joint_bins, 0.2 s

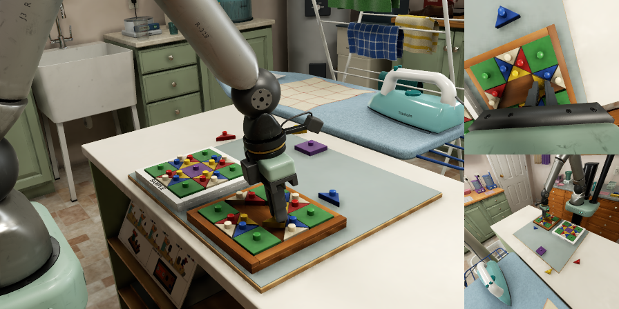R joints 14 24 -4 123 6 25 -8, 466 -136 57, 13 -3 -99, -26 -97 0, 12. Torso joints 541. Base. Camera 35 -686 473, 49 78 -40, 83 -56 -7

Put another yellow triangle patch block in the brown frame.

127 130 128 128 129 126 129 65 128 128 128 128
